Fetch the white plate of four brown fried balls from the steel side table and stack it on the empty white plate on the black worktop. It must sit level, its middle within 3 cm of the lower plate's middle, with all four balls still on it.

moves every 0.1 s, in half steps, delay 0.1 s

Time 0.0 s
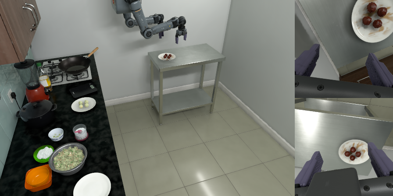C536 R573709780503599516417511445094e488670742 L529727864508599486472489405094e443674838

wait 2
Re493500507
hold
Re491500511
hold
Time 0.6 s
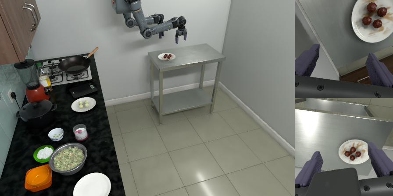C536 R573709780503599516417511445094e487670744 L529727864508599487472489405094e443674838

Re493500513
hold
Re500496514
R498502500500500500460
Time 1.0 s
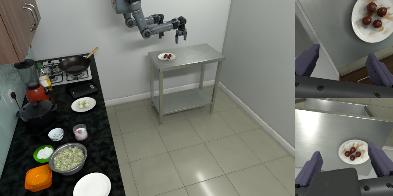C536 R573709780503599516417511446094e486669746 L529727864508599487472489405094e443674838

R492506503504500496460
R481516506505498491460
R467530512509498487500
R455544515512498481460
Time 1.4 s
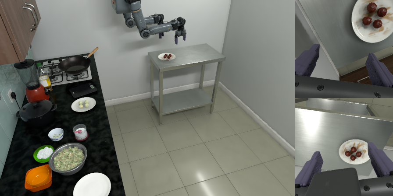C536 R570712781507598519418516445083e479671745 L529727864508599486472489405094e443674838

R442554518516498476460
R434560521517496474460e397516457
R434560521519496472466e401510440
R434560521519496472500e406502434
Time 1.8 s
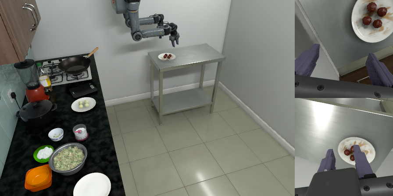C536 R557724785524592530424537447025e457675736 L529727864508599486472489405094e443674838

R434560523519498472500
R434560525521498470500
R434562523519496470500
R434562523519496472500
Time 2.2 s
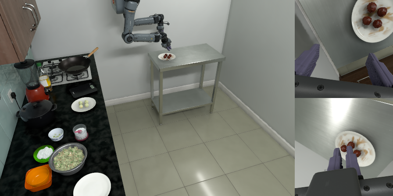C536 R543737790542579544436560453013e440672724 L529727864508599486472489405094e443674838

R436560525519498472500
R438562525519498470500
R441564527519496470500
R447562526519496472500
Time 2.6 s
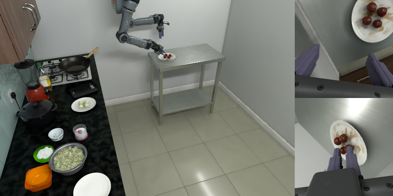C536 R529751796557562555452579461013e433670723 L529727864508599487472489405094e443674838

R457554527517498476500
R471546525514498480500
R488532519509498487500
R499518512505500491500
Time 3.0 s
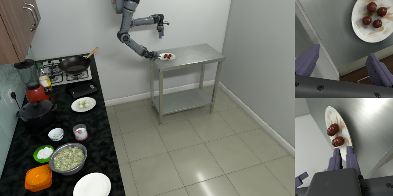C536 R520763801564545562467589470013e439672727 L529727864508599487472489405094e443674838

hold
R500502502
hold
hold
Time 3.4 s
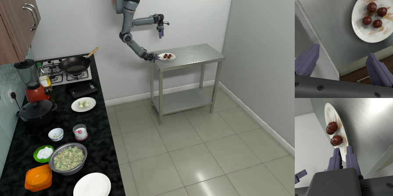C536 R520764802566542563470591471013e441673728 L529727864508599487472489405094e443674838

R504504502
R505510506
R512514515
R517520522
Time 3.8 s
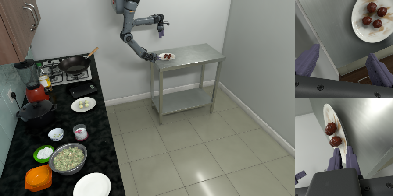C536 R521766804566542563469591471013e444673730 L529727863508599487472489405094e443674838

R523520524
R522518522
R518514516
R514510515
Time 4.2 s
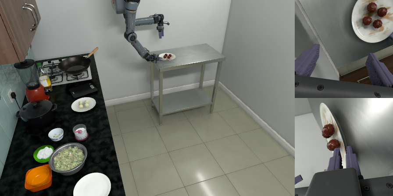C536 R526770808566542563470591471013e453674735 L529727864508599487472489405094e443674838

R511508511
R509506507
R504504504
hold
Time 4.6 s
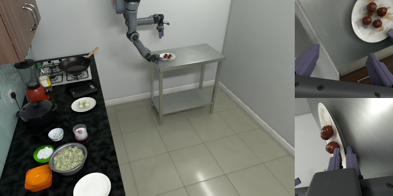C536 R528771810566542563470591471012e456674737 L529727863508599487472489405094e443674838

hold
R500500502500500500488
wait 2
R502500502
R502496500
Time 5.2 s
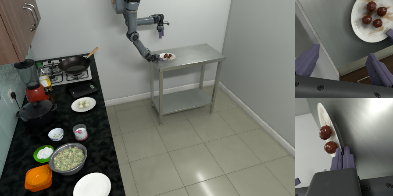C536 R527772810566543562469590471004e456674738 L529727864508599487472489405094e443674838

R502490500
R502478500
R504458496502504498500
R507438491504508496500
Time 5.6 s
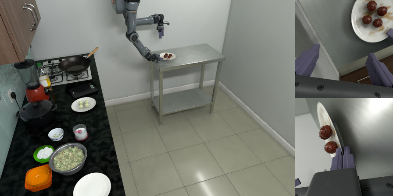C536 R528769810565544562468590470004e450674735 L529727864508599487472489405094e443674838

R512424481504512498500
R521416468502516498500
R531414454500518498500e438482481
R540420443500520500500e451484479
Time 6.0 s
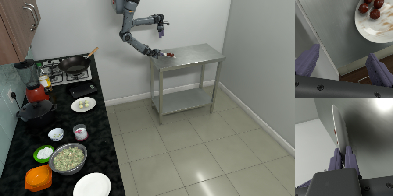C536 R531752805572542555467591474012e435670731 L529727864508599486472489405094e443674838

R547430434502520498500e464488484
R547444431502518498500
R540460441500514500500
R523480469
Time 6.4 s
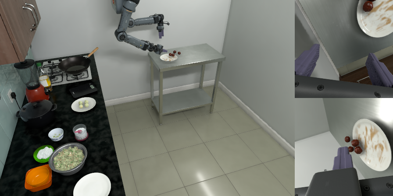C536 R541737790579542545464591479000e429668728 L529727864508599486472489405094e443674838

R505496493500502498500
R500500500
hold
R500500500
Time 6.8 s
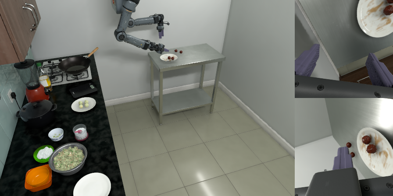C536 R543736788580542544464591480000e429668728 L529727864508599487472489405094e443674838

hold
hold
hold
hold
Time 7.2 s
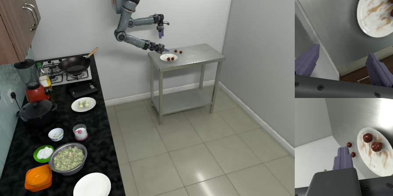C536 R543736788580542544464591480000e429668728 L529727864508599487472489405094e443674838

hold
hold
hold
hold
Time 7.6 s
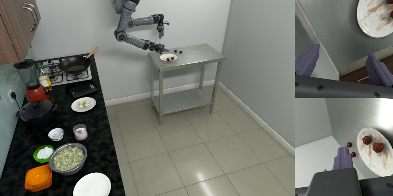C536 R543736788580542544464591480000e429668728 L529727864508599487472489405094e443674838

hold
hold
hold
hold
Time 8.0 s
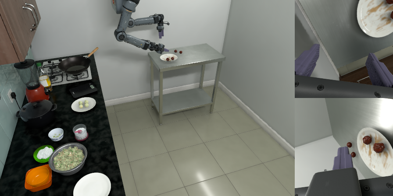C536 R543736788580542544464591480000e429668728 L529727864508599487472489405094e443674838

R500502500 L500502500
R500512500e500512500 L500512500e500512500
R500528500e500528500 L500528500e500528500
R500542500e502540500 L500542500e500540500
R500550500e504544500 L500550500e502542496
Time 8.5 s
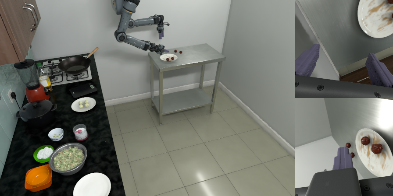C536 R543741788580542544464591480000e429674728 L529731864508599487472489405094e443679838

R500548500e502542500 L500548500e502542496
R500544500e500542500 L500544500e500540498
R500540500e498540500 L500540500e500540500
R500540500e500540500 L500540500e500540500
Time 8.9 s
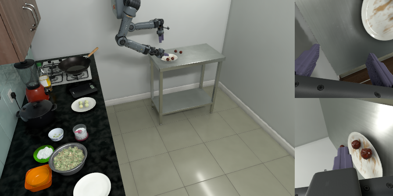C536 R543751788580541544464591480000e430683728 L529742864508599486472489405094e443688837

R500538500e498540500 L500538500e500540502
R500538500e498540500 L500538500e500542502
R500532500e496540498 L500532500e498542504
R500520500e494528499 L500518500e497532506
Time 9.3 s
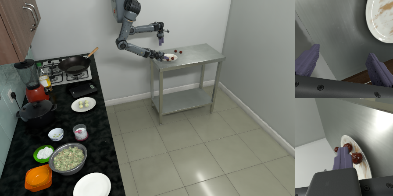C536 R543760788580542544464591480000e429692728 L529750864508599487472489405094e443697838

hold
hold
R500500500 L500502500
hold
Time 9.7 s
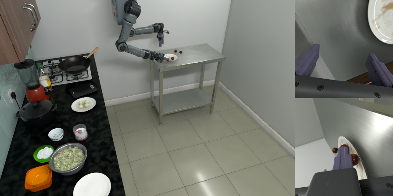C536 R543761788580542544464591480000e429693728 L529751864508599487472489405094e443699838

hold
hold
hold
Le493500489
hold
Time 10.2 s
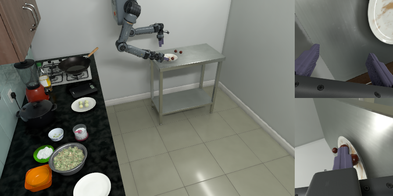C536 R543761788580542544464591480000e429693728 L529752864508599487472489405094e442699837

hold
Le497500488
hold
L504500500500500498497
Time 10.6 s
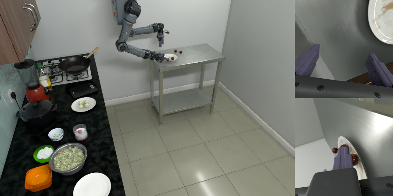C536 R543761788580542544464591480000e429693728 L529752864508599487472489405094e442699836

L516500500500498496500
L532500499501494492500
L550500499500492484497
L564502499501488476500e522494481
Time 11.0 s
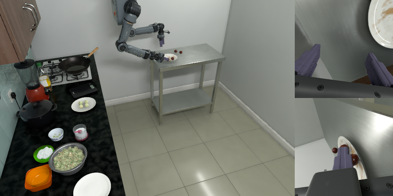C536 R543761788580542544464591480000e429693728 L534752863513598487474491404089e445698834

L576506498501486472497e519494488
L580512499501484470500e518496498
L583516501502482468497e516496502
L578524499502484468500e513498507
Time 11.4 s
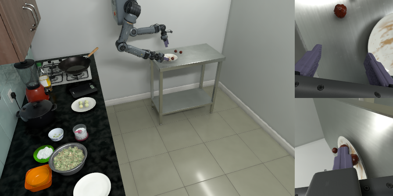C536 R543761788580542544464591480000e429693728 L551754863534593490484496401083e449697833

L572532500501484468497e513496507
L563544501501484470500e517496506
L555552502501486474497
L540554502502492482500
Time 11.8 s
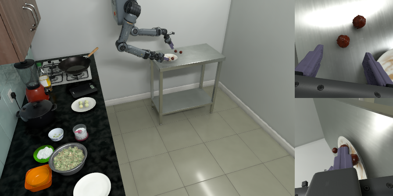C536 R543761788580542544464591480000e429693728 L566762863555583496495499400077e454696835

L526546501501496492497
L516536502
L510524503500500500497
L506516501
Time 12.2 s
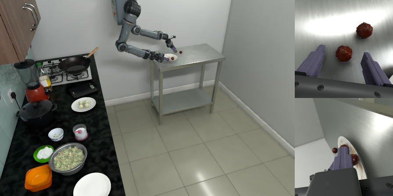C536 R543761788580542544464591480000e429693728 L572771863560580498498500400071e459694837

L502508500500500500497
hold
L500500500500500500497
hold
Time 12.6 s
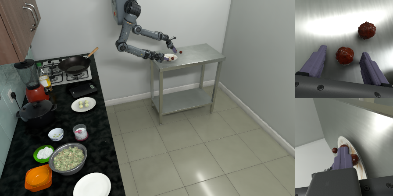C536 R543761788580542544464591480000e429693728 L572772863560580498498500400065e460694838

L500500500500500500497
hold
L500500500500500500497
hold
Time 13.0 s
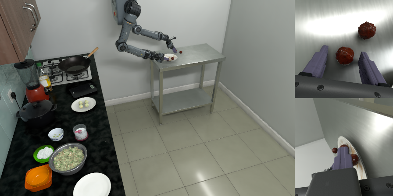C536 R543761788580542544464591480000e429693728 L572772863560580498498500400059e460694838

L500500500500500500497
hold
L500500500500500500497
hold
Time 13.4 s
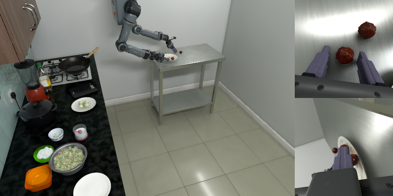C536 R543761788580542544464591480000e429693728 L572772863560580498498500400053e460694838

L500500500500500500497
hold
L500500500500500500497
hold
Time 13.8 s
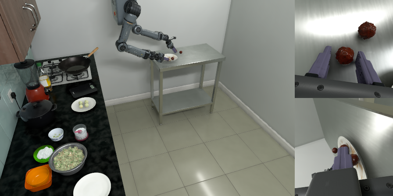C536 R543761788580542544464591480000e429693728 L572772863560580498498500400047e460694838

L500500500500500500497
hold
L500500500500500500497
hold
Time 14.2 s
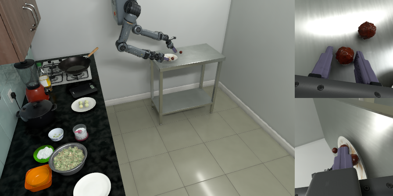C536 R543761788580542544464591480000e429693728 L572772863560580498498500400041e460694838

L500500500500500500497
hold
L500500500500500500497
hold
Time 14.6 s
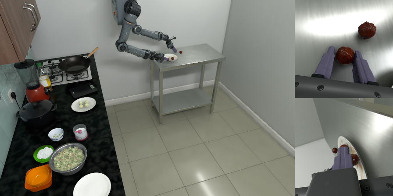C536 R543761788580542544464591480000e429693728 L572772863560580498498500400035e460694838

L500500500500500500497
hold
L500498500
L500492498
